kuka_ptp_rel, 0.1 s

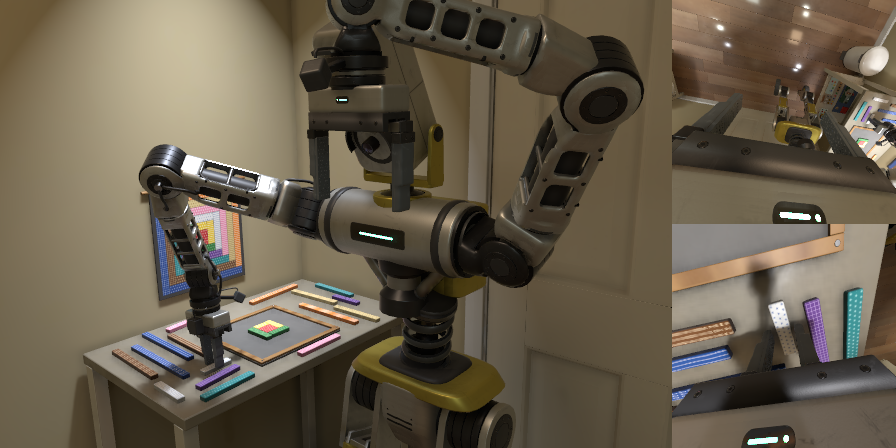R joints 117 34 132 121 -91 -32 35, 154 -462 22, -1 11 -99, -3 99 11, 30. L joints 159 31 -124 86 -36 105 -137, 359 183 510, 0 0 -100, 0 -100 0, 110. Torso joints 471. Base. Camera 851 624 628, -70 -68 -22, -69 72 -3

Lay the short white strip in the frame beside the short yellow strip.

R: PTP_REL {A1 -0.04, A2 0.02, A3 0.01, A4 -0.06, A5 -0.06, A6 -0.02, A7 0.07}
L: PTP_REL {A1 -0.02, A2 -0.06, A3 0.01, A4 -0.03, A5 0.02, A6 0.00, A7 0.02}
